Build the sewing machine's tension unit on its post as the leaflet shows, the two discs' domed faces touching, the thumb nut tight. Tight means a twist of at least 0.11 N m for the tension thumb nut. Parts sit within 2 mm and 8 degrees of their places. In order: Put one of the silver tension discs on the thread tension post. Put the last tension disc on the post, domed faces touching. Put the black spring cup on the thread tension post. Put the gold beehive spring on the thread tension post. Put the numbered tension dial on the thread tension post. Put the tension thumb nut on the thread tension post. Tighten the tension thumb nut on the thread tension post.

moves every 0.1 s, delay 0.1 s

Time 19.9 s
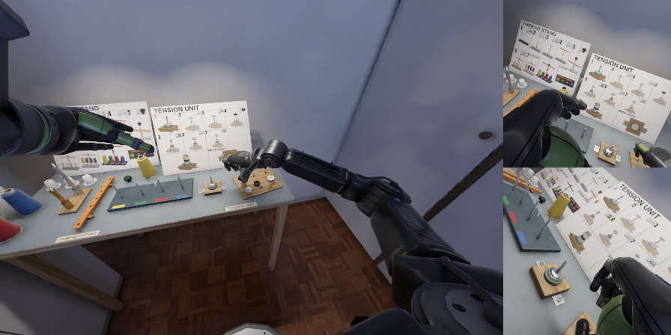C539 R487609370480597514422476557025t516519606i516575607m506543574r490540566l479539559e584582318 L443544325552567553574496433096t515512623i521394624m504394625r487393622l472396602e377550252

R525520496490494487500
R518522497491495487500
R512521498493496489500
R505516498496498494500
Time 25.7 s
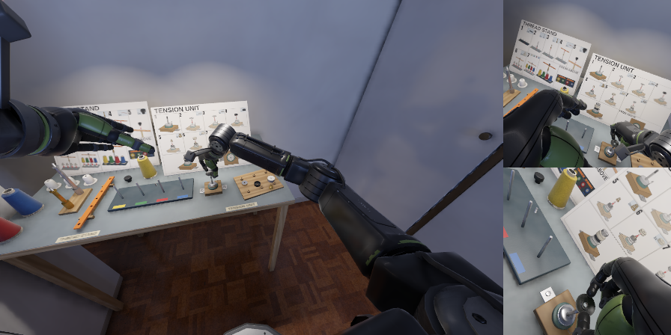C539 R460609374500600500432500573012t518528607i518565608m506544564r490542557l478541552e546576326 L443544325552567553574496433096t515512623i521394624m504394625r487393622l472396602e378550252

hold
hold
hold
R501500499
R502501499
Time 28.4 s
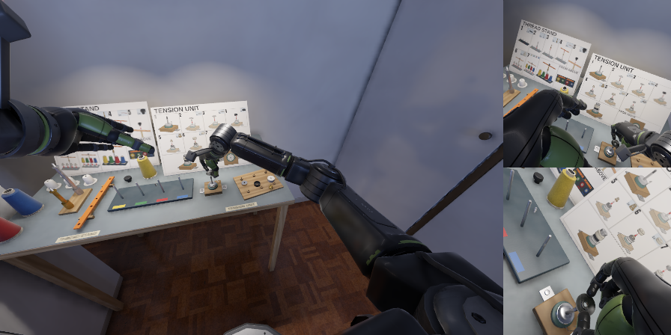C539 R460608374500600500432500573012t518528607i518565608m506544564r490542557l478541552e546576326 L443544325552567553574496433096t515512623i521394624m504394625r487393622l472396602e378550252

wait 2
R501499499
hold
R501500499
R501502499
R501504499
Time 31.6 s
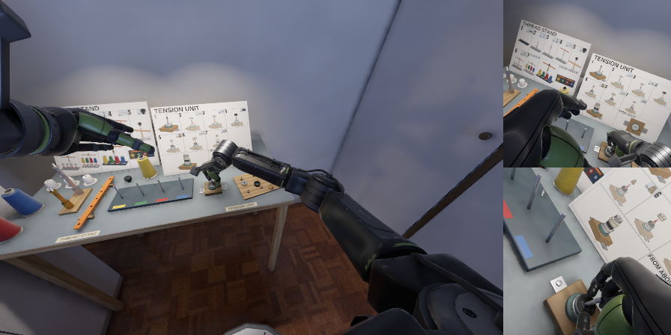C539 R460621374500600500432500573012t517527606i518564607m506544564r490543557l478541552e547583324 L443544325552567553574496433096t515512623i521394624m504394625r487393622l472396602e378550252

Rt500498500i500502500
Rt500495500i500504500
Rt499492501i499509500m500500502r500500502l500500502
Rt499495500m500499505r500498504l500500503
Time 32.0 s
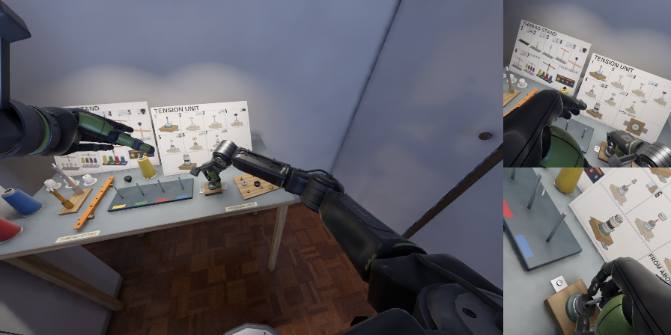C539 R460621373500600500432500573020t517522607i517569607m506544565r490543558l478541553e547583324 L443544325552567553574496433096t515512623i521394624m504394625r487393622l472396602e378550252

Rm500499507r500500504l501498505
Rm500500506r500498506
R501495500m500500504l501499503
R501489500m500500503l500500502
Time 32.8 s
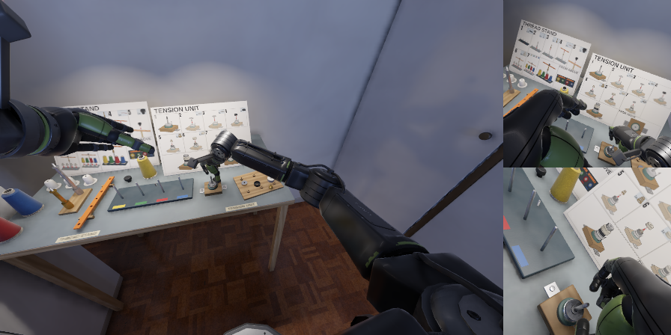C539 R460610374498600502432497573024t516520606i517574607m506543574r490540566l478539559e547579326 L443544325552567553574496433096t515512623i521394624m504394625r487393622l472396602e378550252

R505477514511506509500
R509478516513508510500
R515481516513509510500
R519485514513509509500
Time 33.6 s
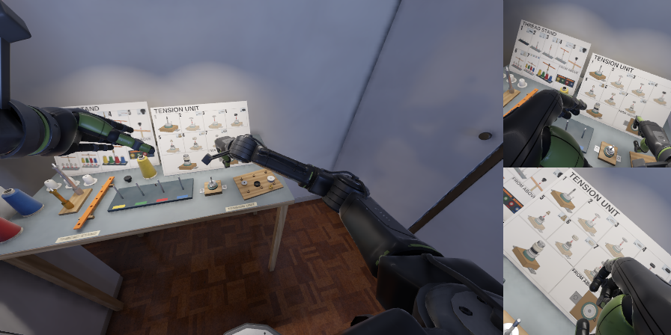C539 R473598387479589541460454579024t516520606i517574607m506543574r490540566l478539559e564585323 L443544325552567553574496433096t515512623i521394624m504394625r487393622l472396602e378550252

R529503503510513504500
R532506502505515502500e514510492
R532508501498515500500
R529509499492514497500
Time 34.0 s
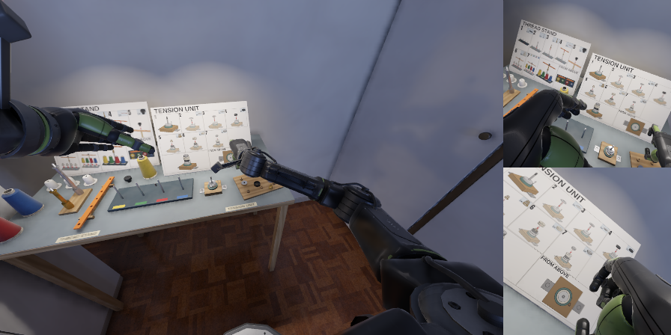C539 R487600389486585551479447582024t516520606i517574607m506543574r490540566l478539559e571590319 L443544325552567553574496433096t515512623i521394624m504394625r487393622l472396602e378550252

R525510498487512497500
R523511497486511497500
R522513495485511497500
R521515493485511498500
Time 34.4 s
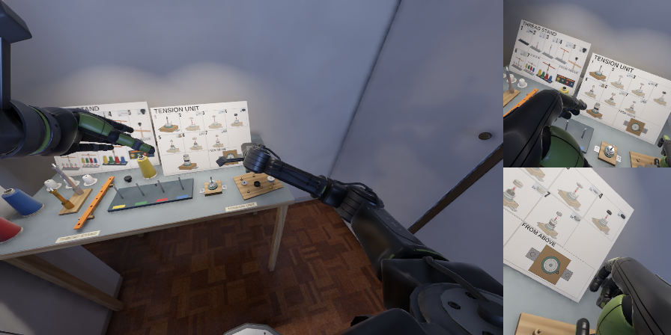C539 R497606387497594535492465593024t516520606i517574607m506543574r490540566l478539559e571589319 L443544325552567553574496433096t515512623i521394624m504394625r487393622l472396602e378550252

R519517491484510499500
R517519489484510500500
R514519488484509500500
R510519487485507501500
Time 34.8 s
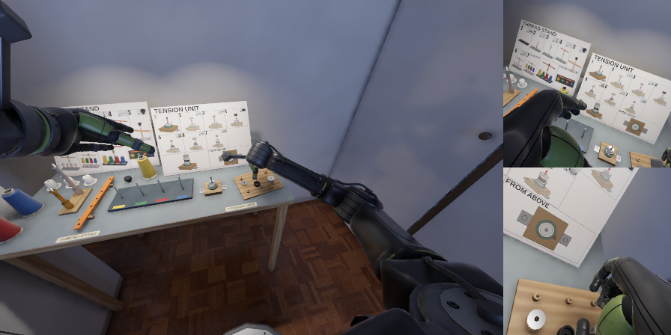C539 R505615382501599511506489599024t516520606i517574607m506543574r490540566l478539559e570591319 L443544325552567553574496433096t515512623i521394624m504394625r487393622l472396602e378550252

R506517489489505501500e499501500
R503514493494503500500
R502509497497501500500
hold
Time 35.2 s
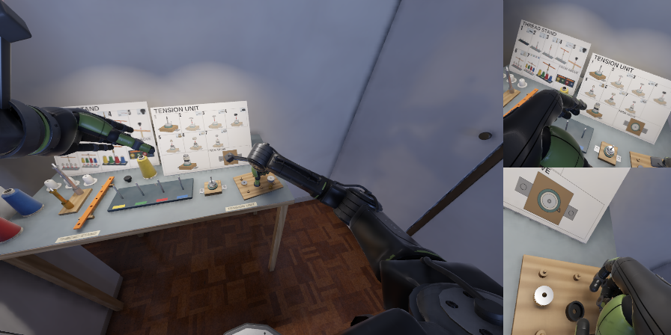C539 R506621379500600500511500599024t516520606i517574607m506543574r490540566l478539559e570591318 L443544325552567553574496433096t515512623i521394624m504394625r487393622l472396602e378550252

hold
hold
R500504499
R500509498
R500512498
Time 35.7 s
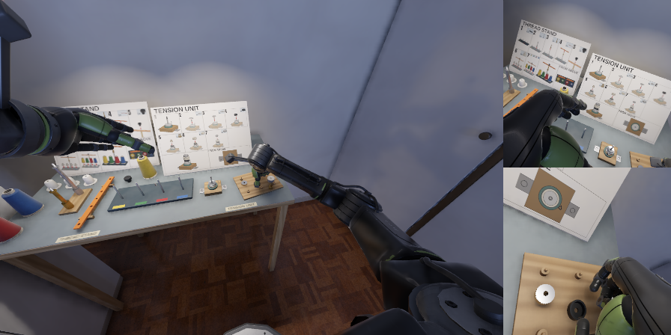C539 R506623379500600499511501599024t516520606i517574607m506543574r490540566l478539559e570593318 L443544325552567553574496433096t515512623i521394624m504394625r487393622l472396602e378550252

R500511499501500500500
R501509499
R501506499
hold
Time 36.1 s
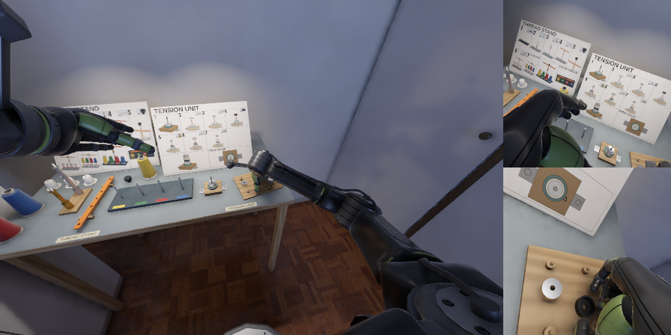C539 R506628379500600500511500599024t516520606i517574607m506543574r490540566l478539559e571594317 L443544325552567553574496433096t515512623i521394624m504394625r487393622l472396602e378550252

R500500499
hold
hold
R500500499
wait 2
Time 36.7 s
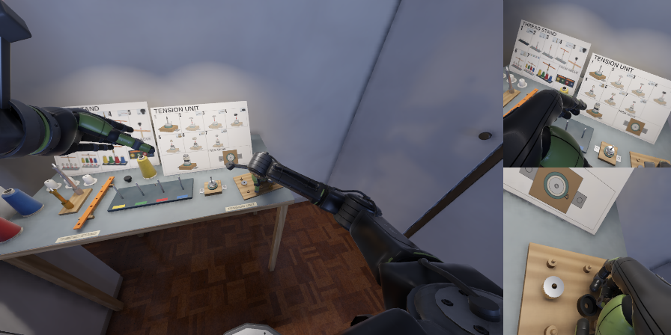C539 R506629379500600500511500599024t516520606i517574607m506543574r490540566l478539559e571595317 L443544325552567553574496433096t515512623i521394624m504394625r487393622l472396602e378550252

Rt501505500i501495501
hold
hold
Rt500502500i500495500
Ri500495500
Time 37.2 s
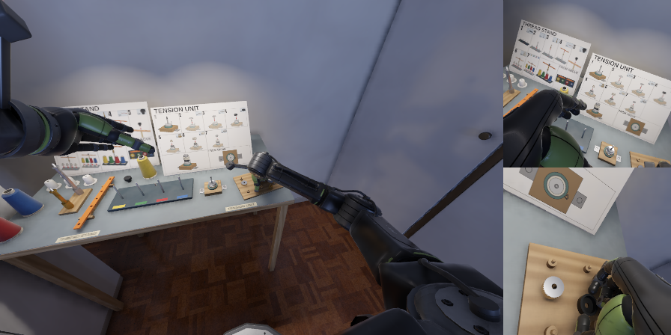C539 R506629379500600500511500599016t517525606i517568608m506543574r490540566l478539559e571595317 L443544325552567553574496433096t515512623i521394624m504394625r487393622l472396602e378550252

Rt500502500i500495500
Rt500499500i500500501
Rt500501499i500498499m500500499r500500499
Rt500503498i500497498m500500497r500500497l501500497
hold
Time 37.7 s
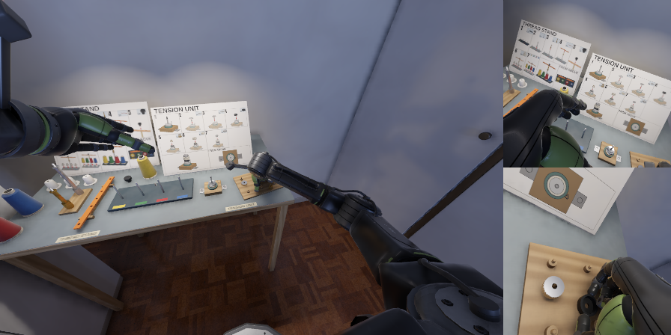C539 R506629379500600500511500599014t517526606i518565607m506543573r490540565l479539559e571595317 L443544325552567553574496433096t515512623i521394624m504394625r487393622l472396602e378550252

Rt501504499i501495499m500500497r500500497
Rm500500497r500500497l501501498
Rt500503499m500500497l501501498
Rm500500497r500500497l500500498
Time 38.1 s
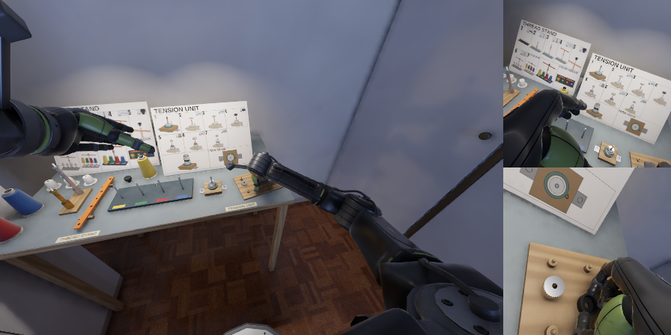C539 R506629379500600500511500599012t518527606i518565607m506543569r490540561l479540555e571595317 L443544325552567553574496433096t515512623i521394624m504394625r487393622l472396602e378550252

Rm500500497r500500497l500500498
hold
Rm500500497r500501498l500501498
hold
hold
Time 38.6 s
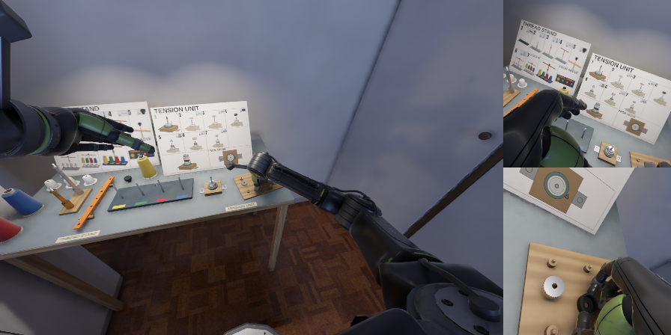C539 R506629379500600500511500599012t518527606i518565608m506544565r490540558l478541553e571595317 L443544325552567553574496433096t515512623i521394624m504394625r487393622l472396602e378550252

Rm500501498r500501498l500501499
hold
hold
R500495499t499502499r500502499
R500490499
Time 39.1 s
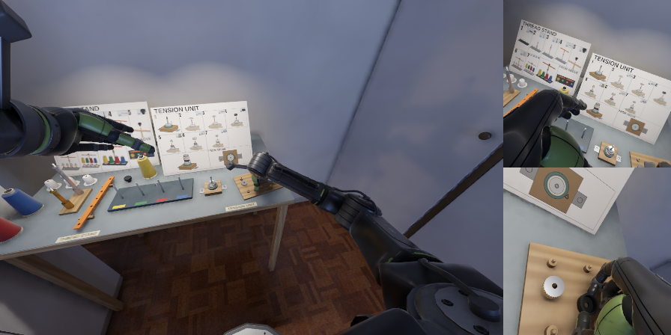C539 R506628379500600500512500599013t518528606i518566608m506545563r490542556l478542551e571594317 L443544325552567553574496433096t515512623i521394624m504394625r487393622l472396602e378550252

R500486501502499500500
R499485502504499500500
R497483505507497499500
R494480509511495499500
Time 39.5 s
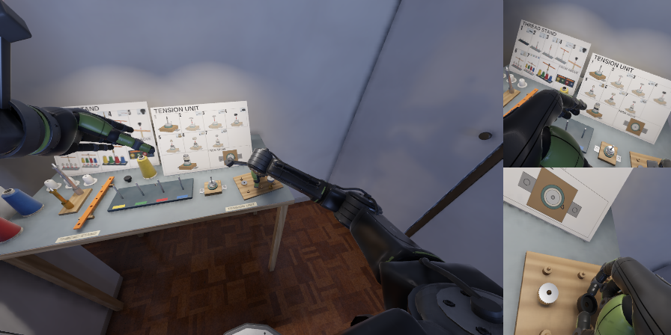C539 R506622380501600506509494599013t518528606i518566608m506545563r490543556l478542551e571593318 L443544325552567553574496433096t515512623i521394624m504394625r487393622l472396602e378550252

R490478511514493499500
R487477510516492500500
R484478508516490500500
R483479507516489501500
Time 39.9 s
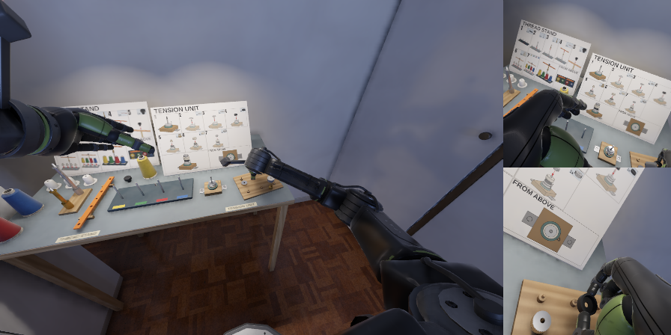C539 R500613386499596528497472596013t518528606i518566608m506545563r490543556l478542551e571591318 L443544325552567553574496433096t515512623i521394624m504394625r487393622l472396602e378550252

R481481505515489502500
R480482503515489502500e502498500
R479483502514488502500
R477484501513487503500
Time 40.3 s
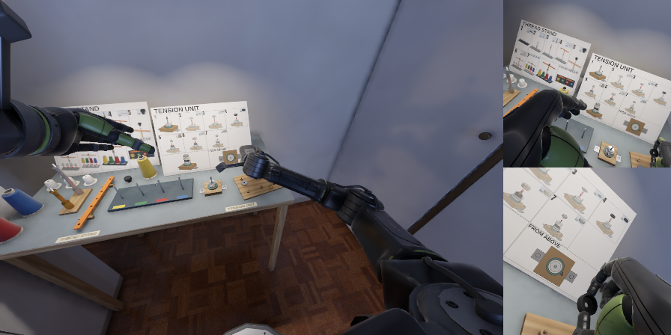C539 R491605388491587548482451586013t518528606i518566608m506545563r490543556l478542551e572591318 L443544325552567553574496433096t515512623i521394624m504394625r487393622l472396602e378550252

R473485500508486503500
R470485499501485501500
R470486498494486498500
R471489496489487496500
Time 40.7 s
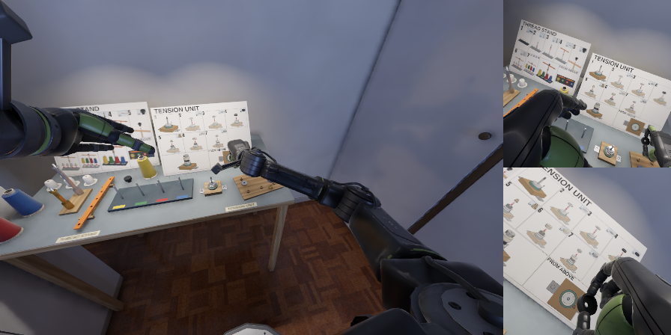C539 R478599388480586547465449579013t518528606i518566608m506545563r490543556l478542551e567588321 L443544325552567553574496433096t515512623i521394624m504394625r487393622l472396602e378550252

R473492494488488494500e480475514
R474495492487488493500e477477512
R475499489487489492500e474482509
R477503486487490492500
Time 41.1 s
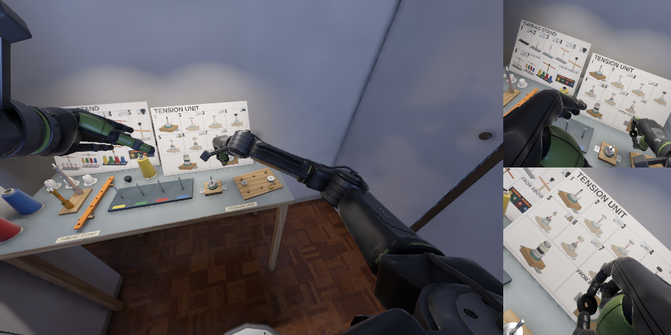C539 R466597384483595526447469579013t518528606i518565608m506545563r490543556l478542551e558578326 L443544325552567553574496433096t515512623i521394624m504394625r487393622l472396602e378550252

R481510483487491491500
R486515482487491490500
R492518482488492490500
R497517484490494492500
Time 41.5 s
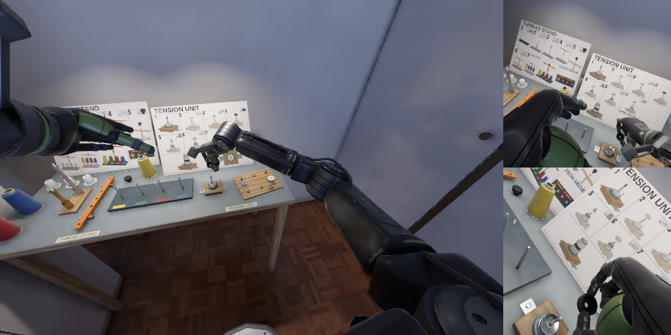C539 R460604376495600506434492574013t518528606i518566608m506545563r490543556l478542551e548575327 L443544325552567553574496433096t515512623i521394624m504394625r487393622l472396602e378550252

R501517490494497495500
R502514496
R501508499499500499500
hold
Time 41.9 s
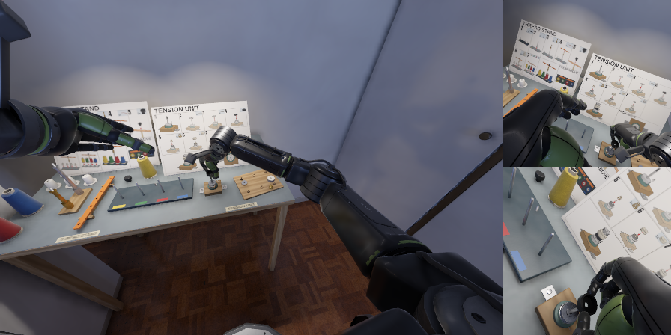C539 R460610374500600500431500573013t518528606i518566608m506545563r490543556l478542551e546577326 L443544325552567553574496433096t515512623i521394624m504394625r487393622l472396602e378550252

R501499499
Rt499502499i501494497
hold
R502500500
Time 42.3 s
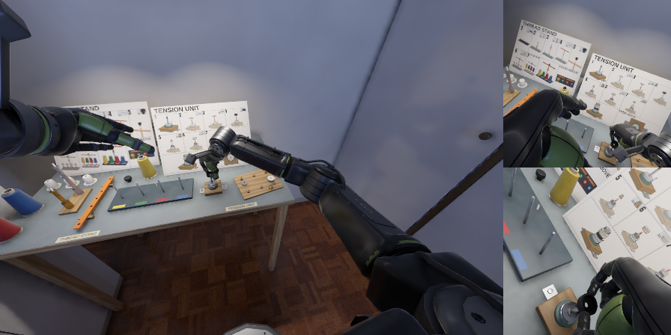C539 R460610373501600500431501573013t517527606i518565608m506545563r490543556l478542551e546576326 L443544325552567553574496433096t515512623i521394624m504394625r487393622l472396602e378550252

R503502500
R502504500
R501504499
R501504499
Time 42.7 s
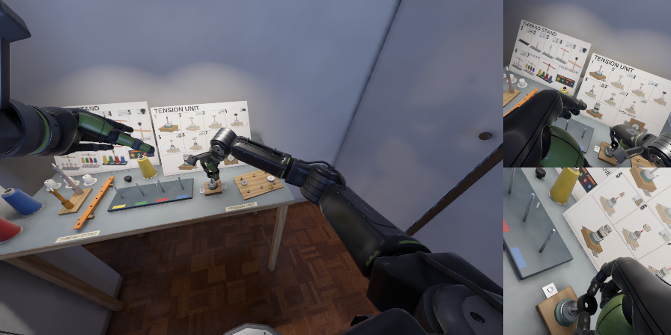C539 R460612374501600500432501573013t517527606i518565608m506545563r490543556l478542551e546577326 L443544325552567553574496433096t515512623i521394624m504394625r487393622l472396602e378550252

R501504499
R501504499
R501504499
R501504499
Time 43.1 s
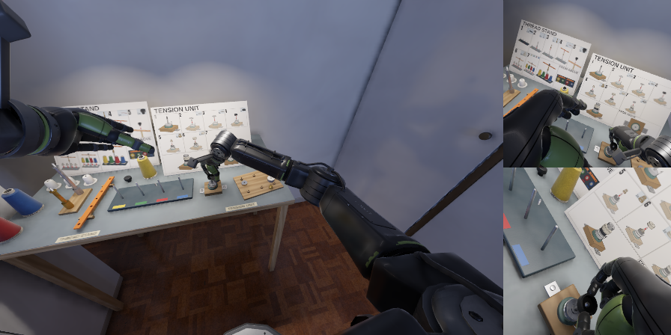C539 R460614374501600500432501573013t517527606i518565608m506545563r490543556l478542551e547579326 L443544325552567553574496433096t515512623i521394624m504394625r487393622l472396602e378550252

R501504500
R501504500
R501504499
R501505499
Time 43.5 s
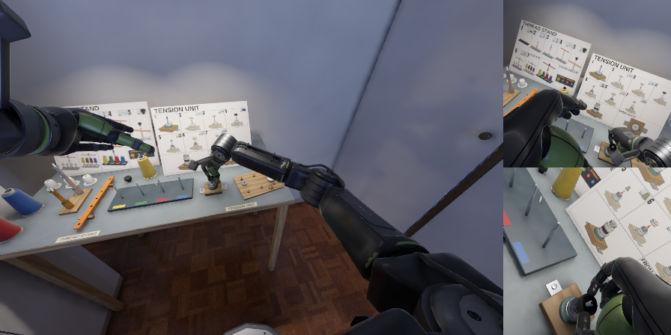C539 R460617374501600500432500573013t517527606i518565608m506545563r490543556l478542551e547580325 L443544325552567553574496433096t515512623i521394624m504394625r487393622l472396602e378550252

R501505499
R501504499
R501503499
R501503499
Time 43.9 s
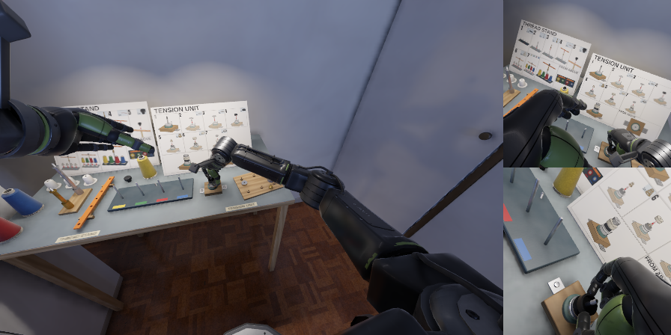C539 R460619374501600500432501573013t517527606i518565608m506545563r490543556l478542551e547581325 L443544325552567553574496433096t515512623i521394624m504394625r487393622l472396602e378550252

R501503499
R501502499
hold
hold
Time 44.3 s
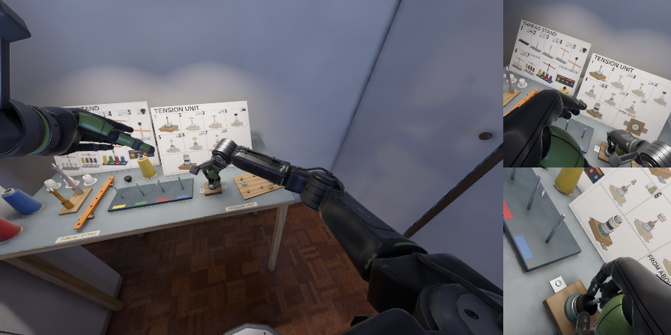C539 R460620374501600500432500573013t517527606i518565608m506545563r490543556l478542551e547582325 L443544325552567553574496433096t515512623i521394624m504394625r487393622l472396602e378550252

hold
Rt500501500i501497499
Rt501500500i500499500
Rt500498500i500502500
Rt499496500i499504500
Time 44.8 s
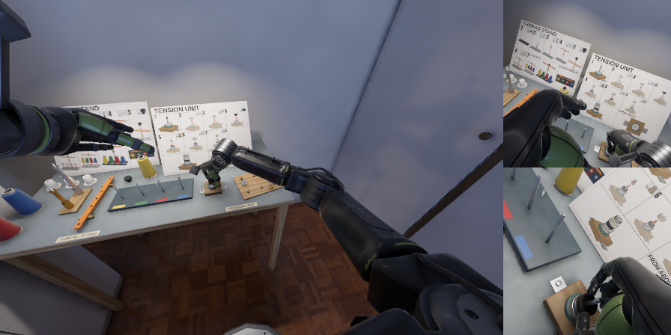C539 R460620374501600500432500573013t518527607i518566608m506545563r490543556l478542551e547582325 L443544325552567553574496433096t515512623i521394624m504394625r487393622l472396602e378550252

Rt498493501i499507499m500499503r500499502l500499501
Rt499495500i499506500m500499506r500497503l500500503
Rt500498499i500503500m500500506r500498506l500499504
Rm500500506r500499504
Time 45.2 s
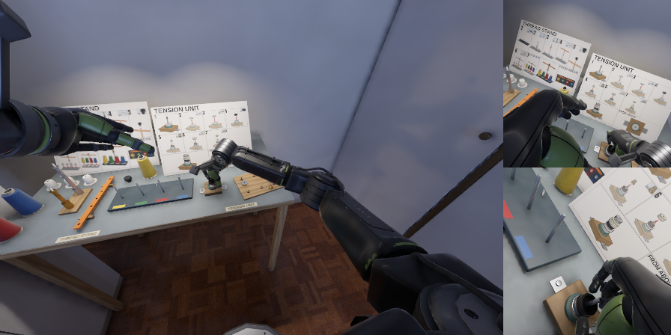C539 R460620374501600500432500573023t516520607i517573608m506543567r490541558l478541553e547582325 L443544325552567553574496433096t515512623i521394624m504394625r487393622l472396602e378550252

R501495500m500500506l501498504
R501489500r500500502
R501481499501500501500l501499503
R501473499r500500502e501487504
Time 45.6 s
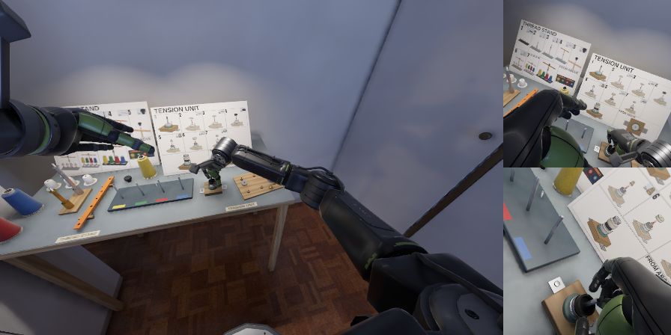C539 R460618374500600500432500573023t517521606i517573608m506543574r490540562l479539558e547580325 L443544325552567553574496433096t515512623i521394624m504394625r487393622l472396602e378550252

R510470499503500503500r500500502l500500502e514488504
R525472498507500507500r500500502l500500501
R541480498510500510500r500500502
R551490498511500511500
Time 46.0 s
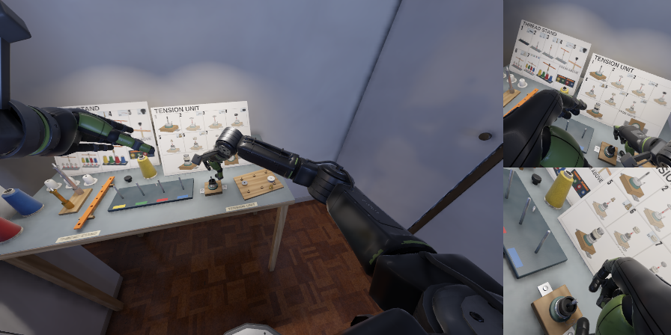C539 R467606374493599508432489573023t517521606i517573608m506544574r490540565l479539560e562579325 L443544325552567553574496433096t515512623i521394624m504394625r487393622l472396602e378550252

R555498498511500511500
R555504497511499510500
R553507498
R552509499497500498500e541489482
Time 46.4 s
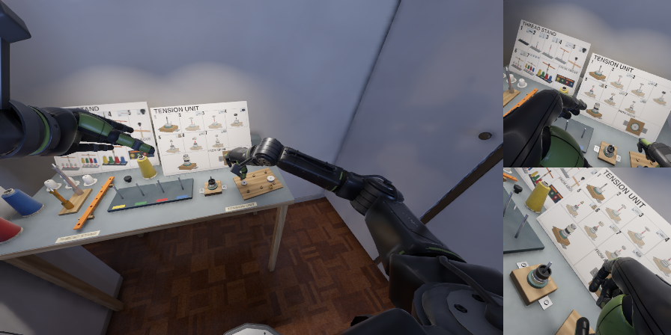C539 R489606374478595524435468569023t517521606i517573608m506544574r490540566l479539560e588583315 L443544325552567553574496433096t515512623i521394624m504394625r487393622l472396602e377550252

R550511501491500492500e529482489
R548514502488500489500
R543519501487500489500
R536524501488500490500
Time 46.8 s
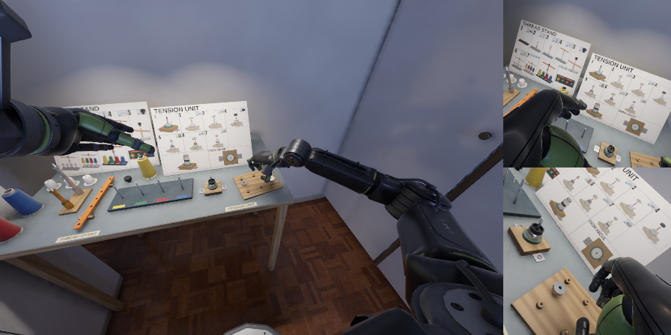C539 R511612374489599511432484572023t517521606i517573608m506544574r490540566l479539560e598577311 L443544325552567553574496433096t515512623i521394624m504394625r487393622l472396602e377550252

R525523500491500492500
R511518500495500495500
R502511499
hold
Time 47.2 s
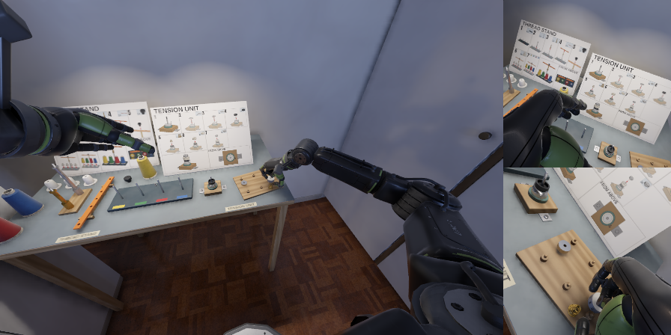C539 R520621374499600500431499573023t517521606i517573608m506544574r490540566l479539560e598578310 L443544325552567553574496433096t515512623i521394624m504394625r487393622l472396602e377550252

R500500499
hold
hold
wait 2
R499499499
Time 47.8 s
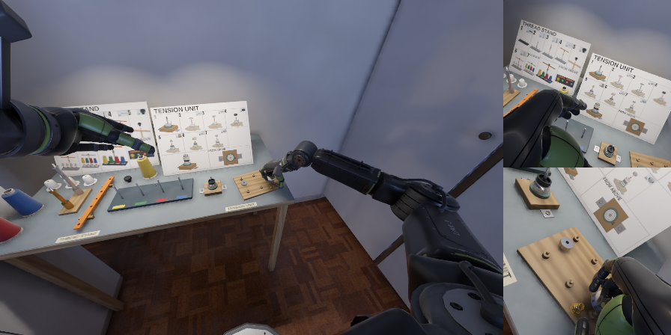C539 R520622374499600500431499573023t517521606i517573608m506544574r490540566l479539560e598578310 L443544325552567553574496433096t515512623i521394624m504394625r487393622l472396602e377550252

hold
R499499499
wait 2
R500503500500500499500t500504500i500496500
R499508500t500503500i500498500
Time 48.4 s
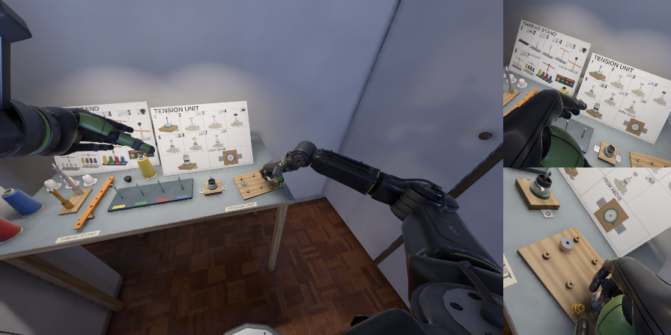C539 R520622374499600500431499573022t517521606i517573608m506544574r490540566l479539560e598578311 L443544325552567553574496433096t515512623i521394624m504394625r487393622l472396602e377550252

R499511499t500503500i500497500
R500511499t500501500
R501508499t500501500
R500505499i500498499
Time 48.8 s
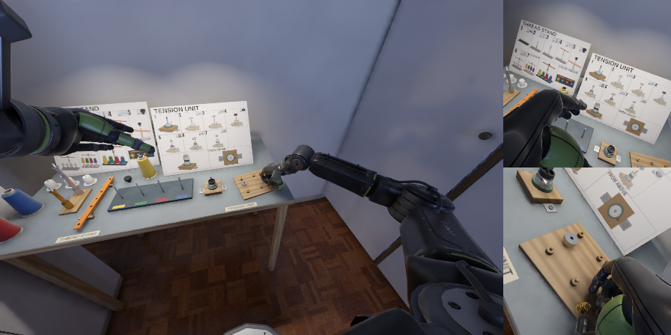C539 R520627375500600500431500573017t517524606i517569608m506544574r490540566l479539560e597580310 L443544325552567553574496433096t515512623i521394624m504394625r487393622l472396602e377550252

R500502499t500499500i500499500
Rt501500500i500501500
Rt501500500
R500499499t500501500i500501500
hold
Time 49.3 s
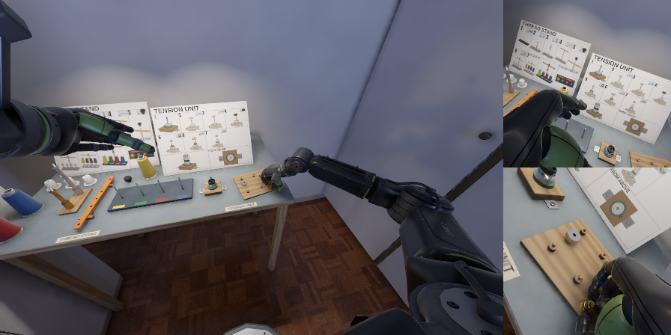C539 R520629375500600500431500573016t517525606i517569607m506544574r490540566l479539560e597580310 L443544325552567553574496433096t515512623i521394624m504394625r487393622l472396602e377550252

R500500499
hold
R500500499
hold
Ri500500501
hold
Rt500505500i500496501
hold
Ri500495500
Ri500495500
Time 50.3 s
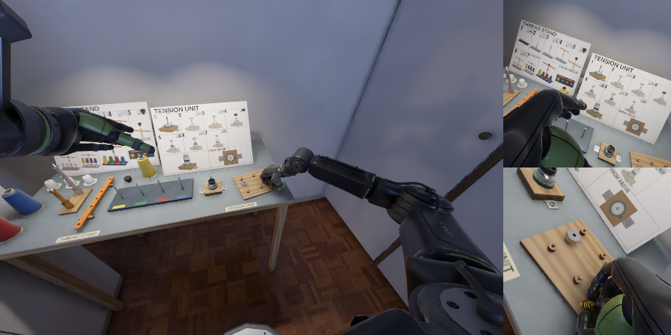C539 R520629375500600500431499573011t517529606i517566608m506544574r490540566l479539560e597580310 L443544325552567553574496433096t515512623i521394624m504394625r487393622l472396602e377550252

Ri500495500
Rt500501500i500496500
Rt500503500i500496500
Rt500504500i500496501
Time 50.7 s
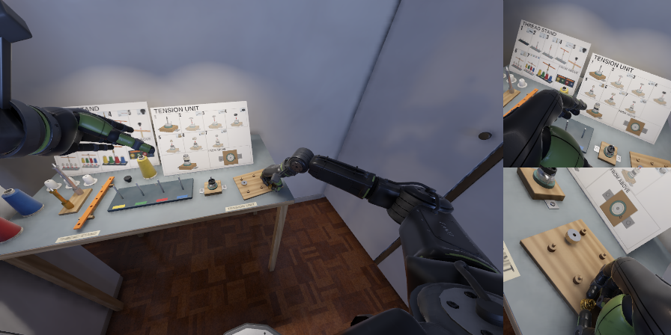C539 R520629375500600500431500573006t517531606i518561607m506544574r490540566l479539560e597580310 L443544325552567553574496433096t515512623i521394624m504394625r487393622l472396602e377550252

Rt501501500i500500501
Rt501501499i501498499m500500499r500500499l500500499
Rt501502498m500500497r500500497l500500497
Rt500503498i501496498
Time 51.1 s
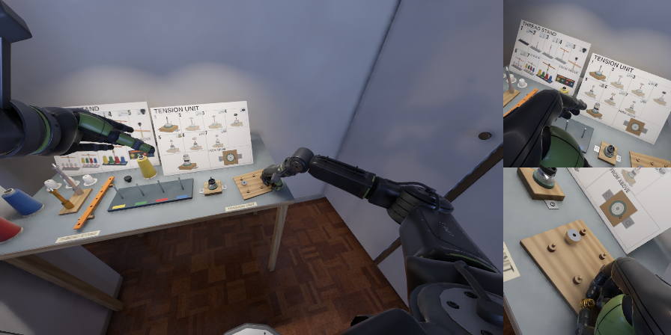C539 R520629375500600500431500573005t518532606i519560608m507544573r491540565l479539558e597580310 L443544325552567553574496433096t515512623i521394624m504394625r487393622l472396602e377550252

Ri500496499m500500497r500500497l501500497
Rm500500497r500500497l501501498
Rm500500497l501501498
Rm500500497r499501498l500501498
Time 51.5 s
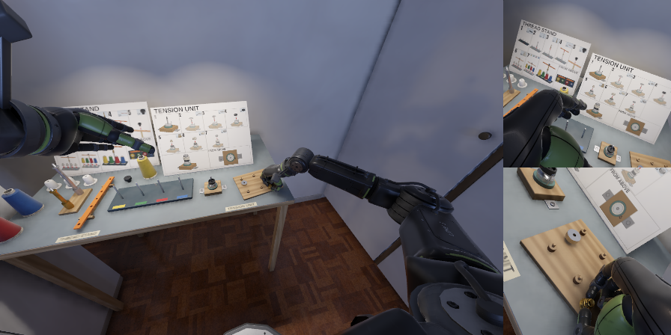C539 R520628375500600500431499573005t518532606i518560608m507544569r491540561l479540555e597580310 L443544325552567553574496433096t515512623i521394624m504394625r487393622l472396602e377550252

hold
hold
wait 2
R500495499
R500490499
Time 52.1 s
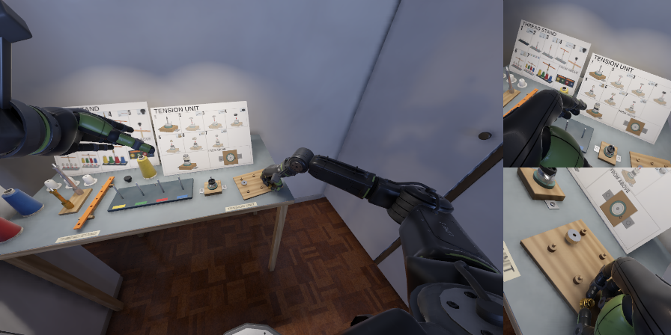C539 R520628374500600500431500573005t518532606i518561608m507544567r490541560l479541554e597580310 L443544325552567553574496433096t515512623i521394624m504394625r487393622l472396602e377550252

R499486502501500501500
R498486504503500502500
R494485509506500505500
R488483513510500509500
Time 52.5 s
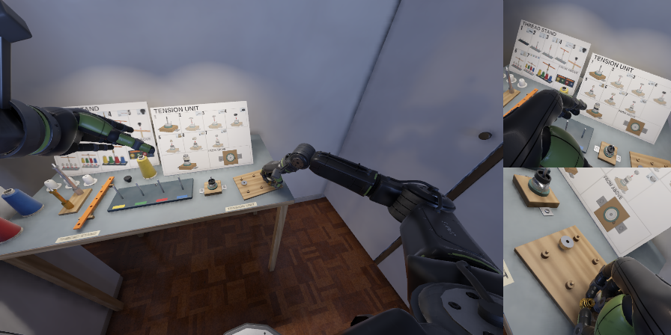C539 R519622377496600505432494573005t518532606i518561608m507544567r490541560l479541554e597579310 L443544325552567553574496433096t515512623i521394624m504394625r487393622l472396602e377550252

R481482514512500511500
R475481513513499513500
R471482511514499513500
R469483508514500513500
